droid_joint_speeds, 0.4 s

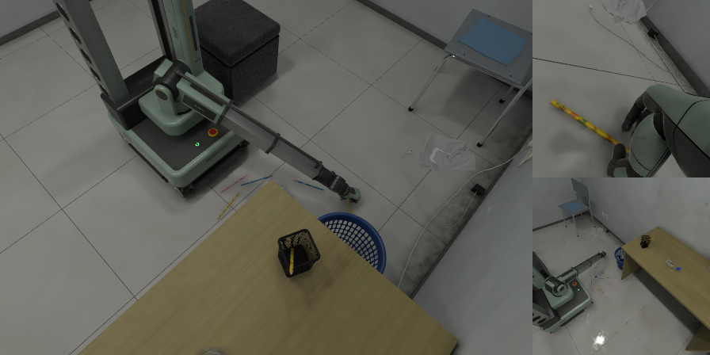R joints -20 69 229 218 26 -38 -45, 856 363 15, 2 -1 -100, 66 75 0, 10, tips 18 29 107, 18 65 108, 7 44 74, -10 40 66. Torso joints 15. Camera 1054 -527 1624, -32 37 -87, 72 69 3

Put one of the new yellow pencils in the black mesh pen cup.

[0.00, -0.04, 0.007, 0.007, 0.02, 0.03, -0.03, 0.89, 0.000, 0.000, 0.000, 0.000, 0.000, 0.000, 0.000, 0.000, 0.000, 0.000, 0.000, 0.000, 0.000]
